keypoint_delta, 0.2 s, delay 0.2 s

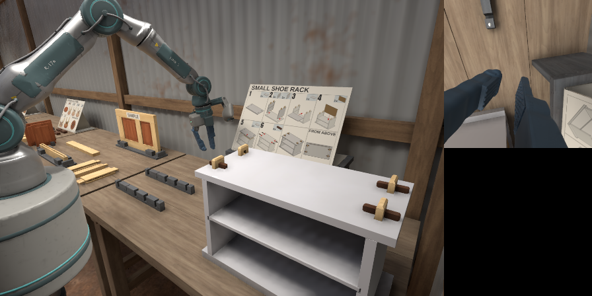R -62 342 1009, 13 99 6, 89 -14 43, 25. Base. Camera 1361, -2 33 94, 100 5 0

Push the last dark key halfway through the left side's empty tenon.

R466561606507499500511497489 B500500500
